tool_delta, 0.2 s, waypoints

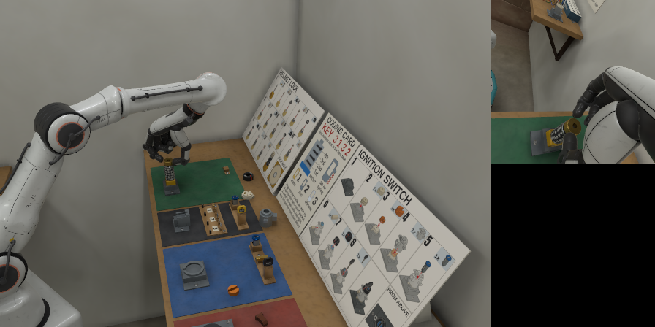R -245 711 1278, -4 100 2, -94 -4 35, 16, tips 24 40 155, 25 93 156, 9 62 105, -14 57 93, -30 55 84. Base. Camera 800, -1 49 87, 100 1 0

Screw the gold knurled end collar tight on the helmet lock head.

R500500500500500501493t500505500i500495501m500500500r500500500l500500499 B500500500
